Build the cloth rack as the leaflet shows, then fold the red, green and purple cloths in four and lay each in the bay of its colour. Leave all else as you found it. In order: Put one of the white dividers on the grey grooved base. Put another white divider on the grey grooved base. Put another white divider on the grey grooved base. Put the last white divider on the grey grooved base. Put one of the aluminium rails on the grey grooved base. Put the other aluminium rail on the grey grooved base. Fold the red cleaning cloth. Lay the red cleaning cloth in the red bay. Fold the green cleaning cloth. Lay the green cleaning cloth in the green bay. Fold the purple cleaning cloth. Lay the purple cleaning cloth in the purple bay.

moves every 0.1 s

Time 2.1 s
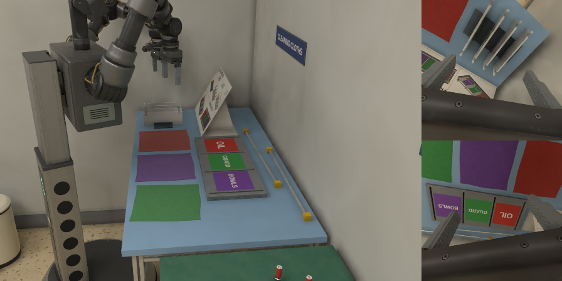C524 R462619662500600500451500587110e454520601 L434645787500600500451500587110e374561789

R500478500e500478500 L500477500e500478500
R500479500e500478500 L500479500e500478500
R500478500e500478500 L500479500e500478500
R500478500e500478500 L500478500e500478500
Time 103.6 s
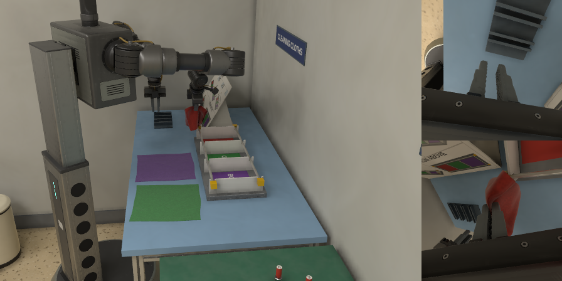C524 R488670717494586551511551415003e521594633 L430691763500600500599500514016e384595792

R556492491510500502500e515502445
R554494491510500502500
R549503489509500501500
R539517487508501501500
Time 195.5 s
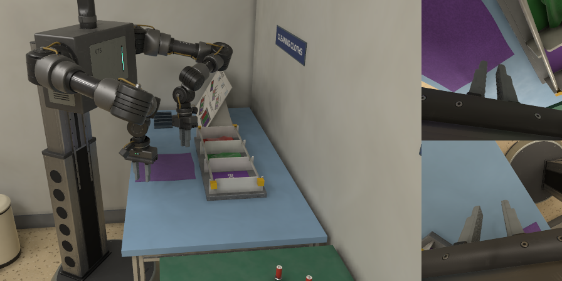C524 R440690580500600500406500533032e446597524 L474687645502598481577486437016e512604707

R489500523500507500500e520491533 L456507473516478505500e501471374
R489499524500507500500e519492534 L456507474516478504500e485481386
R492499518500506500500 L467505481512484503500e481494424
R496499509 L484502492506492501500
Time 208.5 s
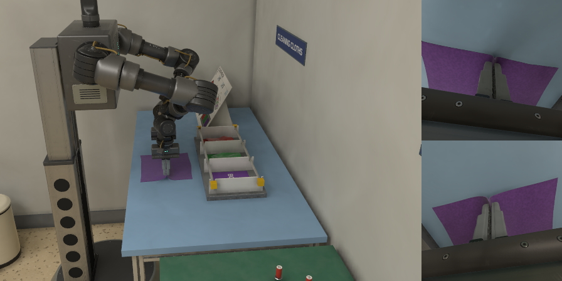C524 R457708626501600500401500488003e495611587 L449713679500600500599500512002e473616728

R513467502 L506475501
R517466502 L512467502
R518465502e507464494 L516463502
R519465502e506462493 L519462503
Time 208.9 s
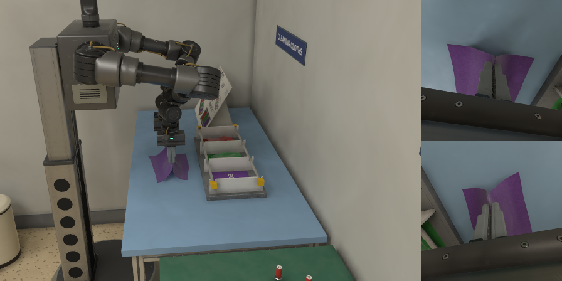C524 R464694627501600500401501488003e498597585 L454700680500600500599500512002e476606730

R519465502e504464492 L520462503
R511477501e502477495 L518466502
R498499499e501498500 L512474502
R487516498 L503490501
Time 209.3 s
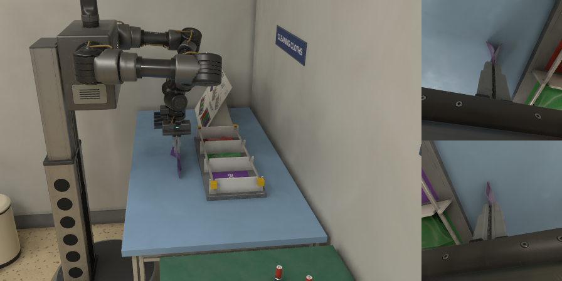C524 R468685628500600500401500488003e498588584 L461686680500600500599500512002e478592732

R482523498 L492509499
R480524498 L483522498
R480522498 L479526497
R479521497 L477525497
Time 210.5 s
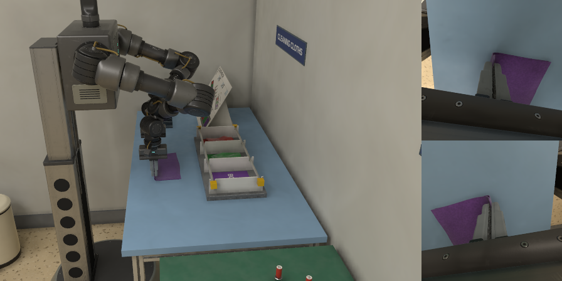C524 R444711625500600500401500488003e491619594 L437711678500600500599500512002e473620721

L493508499
R499501500
R500500500
hold
hold
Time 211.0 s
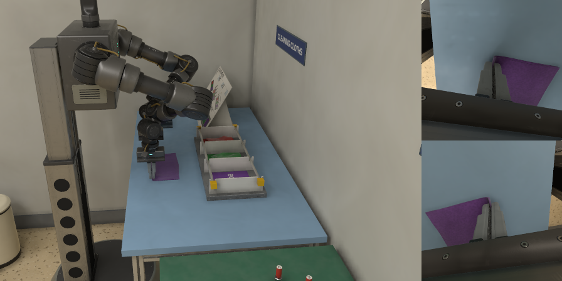C524 R442713625501600500401500488003e490621595 L435713677500600500599500512002e473622721

hold
hold
R500500501
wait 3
R500500500500500500514 L500500500500500500514
hold
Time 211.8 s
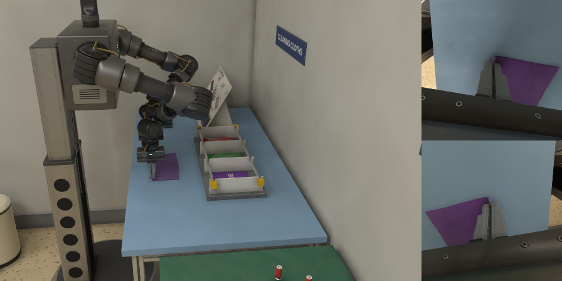C524 R442713625500600500401500488003e490621595 L435713677500600500599500512002e473622721

hold
hold
hold
L499500500
R494500499 L494500499
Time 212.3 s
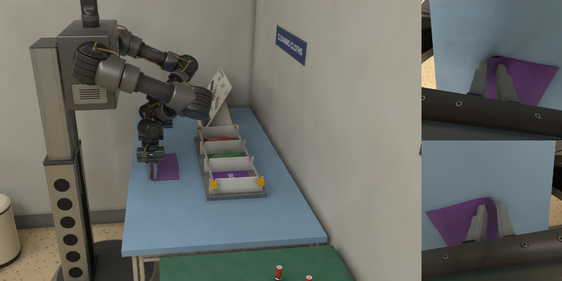C524 R442713625500600500401500488017e490621595 L435713677500600500599500512016e473622721

R483499498e497505512 L484499498
R481491500500496500500e497498522 L481491499
R490478506500488500500e501483525 L488477502e512479480
R502474515500476500500e504474522 L502467512e516460491
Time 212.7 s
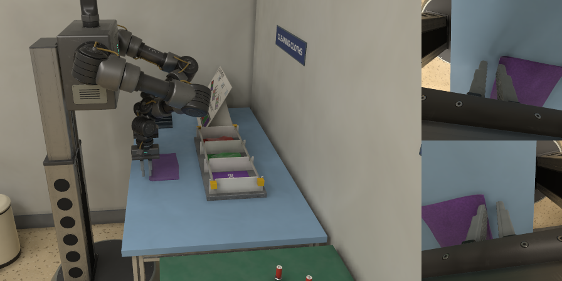C524 R437709625500600500402500480017e489619603 L429709677500600500599500512016e474620714

R511480524500462500500e504475516 L514465525e515454520
R516487530500453500500e503478513 L522466534e507455545
R517490533499451500500e502481513 L524467537e501456557
R517491533500450500500e501481513 L519474530e496464548
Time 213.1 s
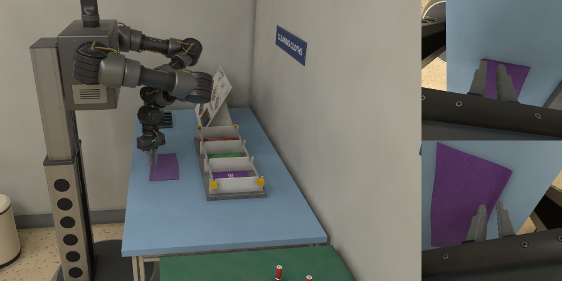C524 R442702636500600500430500428017e491610609 L437694689500600500599500512016e478602728

R516490532500450500500 L509486515
R516490531500450500500 L502496503500500500500
R517490531501450500500
R514493524501461500500
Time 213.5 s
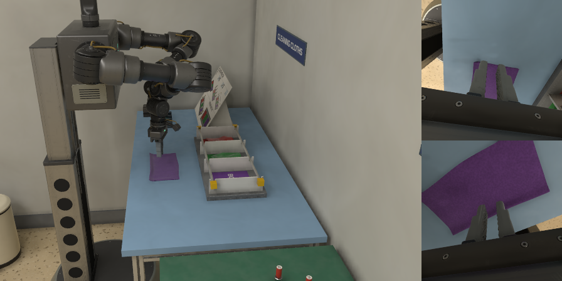C524 R449698650500600500494500400017e490602615 L440691693500600500599500512016e477597735

R507496513500480500500
hold
hold
hold
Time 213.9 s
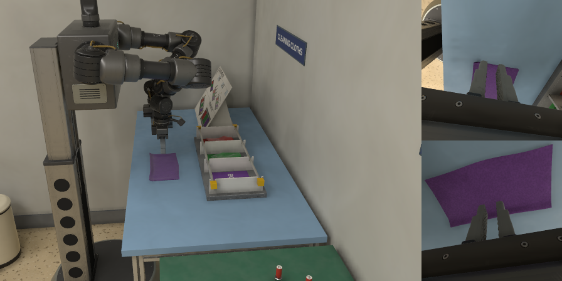C524 R451697653500600500512500401017e490600616 L440691693500600500599500512016e477597735

hold
hold
hold
L500500501
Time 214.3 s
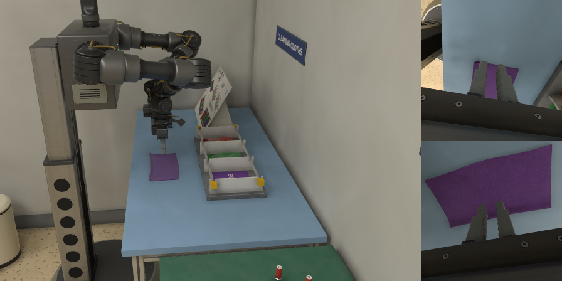C524 R451697653500600500512500401017e490600616 L440691693500600500599500512016e477597735

hold
hold
hold
R499516498500499500540
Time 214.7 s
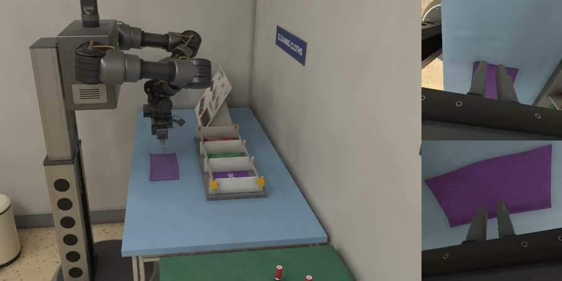C524 R451697653500600500512500401017e490600616 L440691693500600500599500512016e477597735

R499532497500499500540
R499538497500499500540
R500533498501499500533e494535489
R500524499e495528489
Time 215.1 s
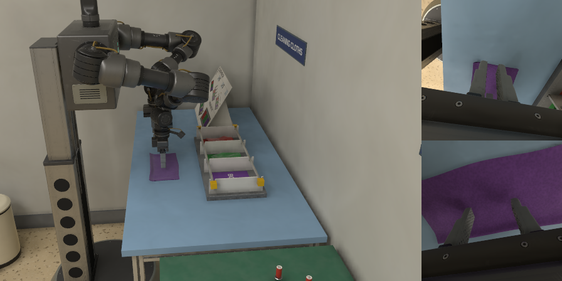C524 R451712652500600500514500401065e488612614 L440691693500600500599500512016e477597735

R500515499
R500507500500500500500
hold
hold
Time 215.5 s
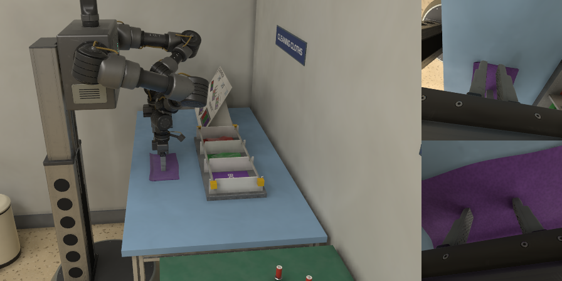C524 R451714652500600500514500401065e487616612 L439691693500600500599500512016e477597735

hold
hold
hold
R500501500500500500490 L500500500
R500502500500500500490
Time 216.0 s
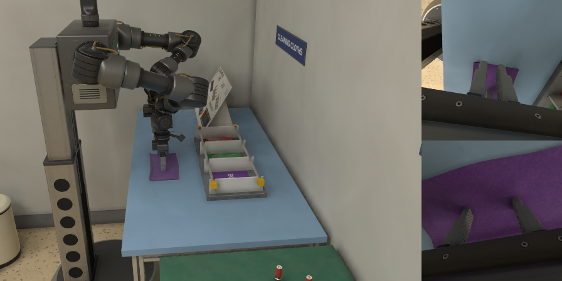C524 R451714652500600500514500401058e487616612 L440691693500600500599500512016e477597735

R500502500500500500490
R499502500500501500490
R499502500500501500490
R500502499500500500490
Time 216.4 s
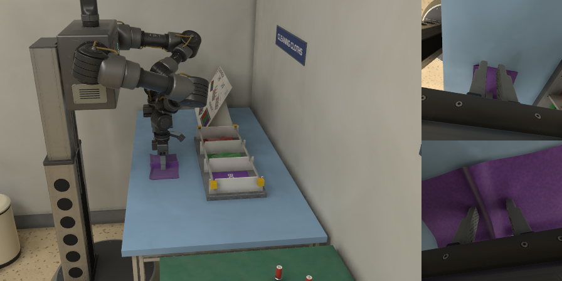C524 R451714652500600500513500401039e487616612 L440691693500600500599500512016e477597735

R500502499500500500490
R500502499500500500490
R500502500500500500490
R500502500500500500490
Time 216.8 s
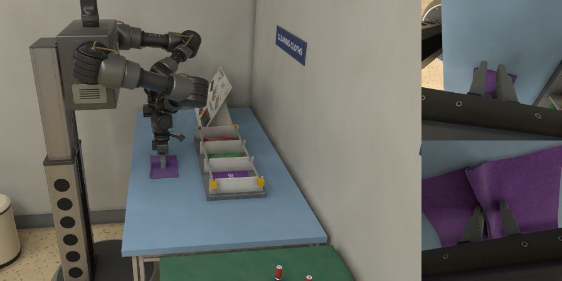C524 R451714652500600500513500401019e487616612 L440691693500600500599500512016e477597735

R500502500500500500490
R500502499500500500491
R500502499500500500492
R500502499500500500496
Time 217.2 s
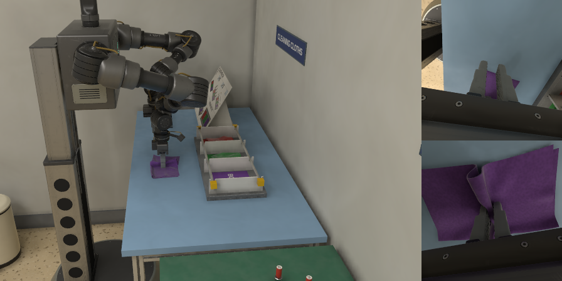C524 R451714652500600500513500401009e487616612 L439691693500600500599500512016e477597735

hold
hold
hold
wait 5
R501497500
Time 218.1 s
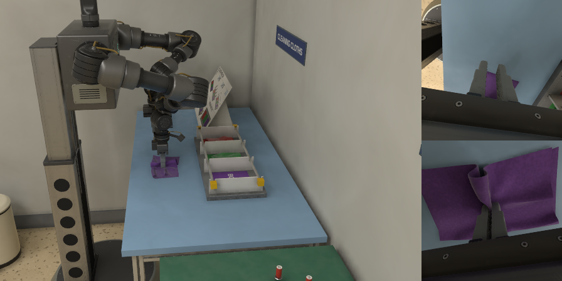C524 R451714652500600500513500401004e487616612 L440691693500600500599500512016e477597735

R501489500
R500474500
R500461500
R500454499502500501500
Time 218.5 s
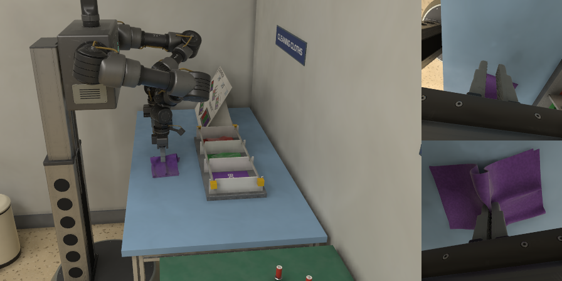C524 R451707652500600500513500401004e489609613 L440691693500600500599500512016e477597735

R501452498505500501500
R504452496510500501500
R507452494514500502500
R512456489516500503500e517473441
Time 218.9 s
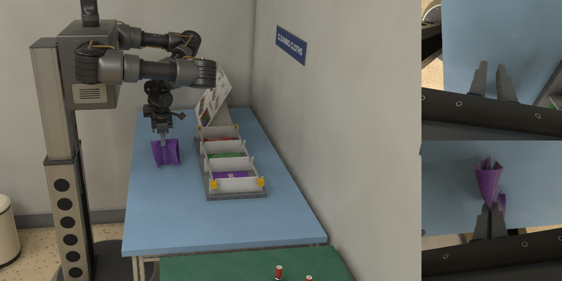C524 R452685650499599513513513402004e495596602 L440691693500600500599500512016e477597735

R518463483517500503500e514483422
R526472477519501503500e505497400
R533479473519501503500
R539485472517500503500
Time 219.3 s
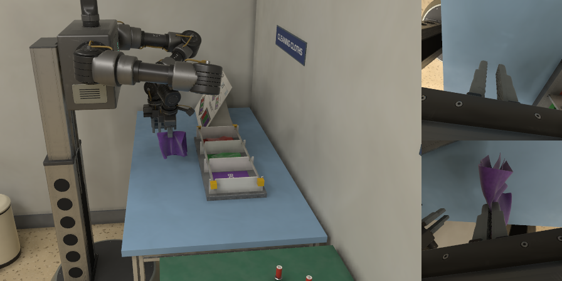C524 R462672642496593538512538408004e497593565 L440691693500600500599500512016e477597735

R543488474515500502500
R548491479513500502500
R552493484511500502500
R554495488509500501500
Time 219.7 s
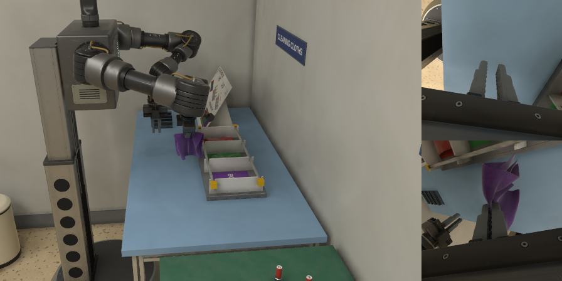C524 R482668632493584554510555417004e486596535 L440691693500600500599500512016e477597735

R554496491507501500500
R555497494505501500500e499495497
R555498496504500501500
R555499497503500500500
